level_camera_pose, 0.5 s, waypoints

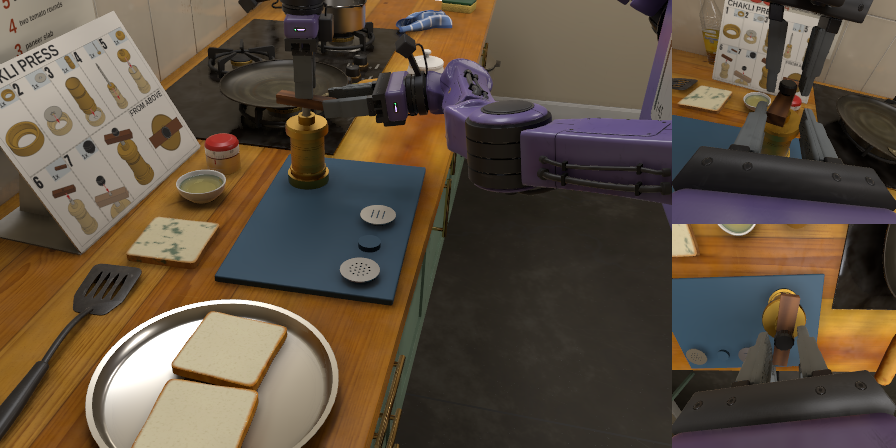R -53 429 1074, 0 100 0, 7 0 100, 34. L -7 455 1065, -97 17 17, 17 0 99, 42. Base. Camera 616, 0 55 84, 100 1 0
R487607518500600500507500600034 L498614516403517517517500599042 B500500500

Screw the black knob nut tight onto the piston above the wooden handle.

R487607519500600500408500540034 L498614516403517518518501598042
